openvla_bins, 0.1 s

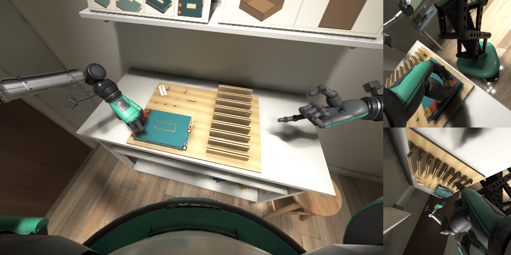R 315 -83 400, -90 -44 -3, -31 58 76, 56, tips 17 21 106, 26 143 97, 6 40 64, -10 38 59, -21 38 54. L -226 6 548, 0 56 83, -81 -48 33, 16, tips 15 -32 124, 24 -63 125, 6 -64 125, -10 -43 56, -22 -42 51. Base. Head 1 52. Camera 526, 0 -55 -83

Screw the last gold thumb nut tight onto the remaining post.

128 128 128 128 128 128 147 128 128 128 128 128 128 128 128 128 128 128 128 128 128 128 127 128 128 129 149 160 4 128 128 128 128 128 128 128 128 128 128 128 128 128 128 128 128 128 128 128 128
